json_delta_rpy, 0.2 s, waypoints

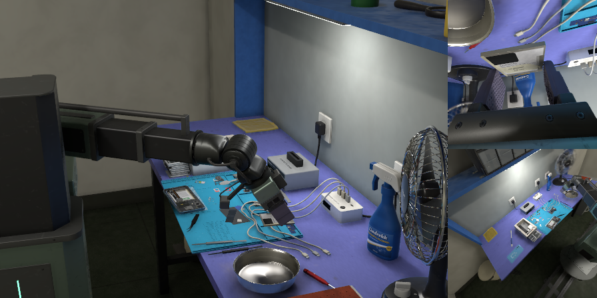R -285 -605 126, -4 -54 -84, 100 -7 0, 57. Camera -1465 -214 762, 91 -20 -36, -22 -98 -1

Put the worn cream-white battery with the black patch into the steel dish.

{"arm": {"position": {"x": -55.9, "y": 29.8, "z": -0.5}, "rotation": {"roll": -0.1, "pitch": 0.1, "yaw": -5.5}, "grip": 0.58}}
